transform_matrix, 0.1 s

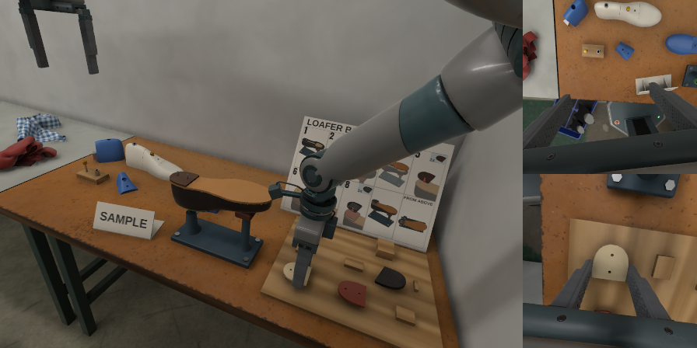R 350 -471 34, 0 0 -100, 98 -22 0, 57. L 547 179 376, 0 0 -100, 0 -100 0, 128. Base. Camera -114 -413 521, 87 10 -48, 16 -98 9
right matrix: 0.216 0.976 0.001 0.350 0.976 -0.216 0.002 -0.471 0.003 0.000 -1.000 0.034; gripper: 0.057
left matrix: 1.000 0.001 -0.002 0.547 0.001 -1.000 0.000 0.179 -0.002 0.000 -1.000 0.376; gripper: 0.128
base: 0.000 0.000 0.000

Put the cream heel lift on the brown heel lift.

right matrix: 0.216 0.976 0.000 0.350 0.976 -0.216 0.002 -0.471 0.002 0.000 -1.000 0.039; gripper: 0.051
left matrix: 1.000 0.001 -0.002 0.548 0.001 -1.000 -0.001 0.179 -0.002 0.001 -1.000 0.376
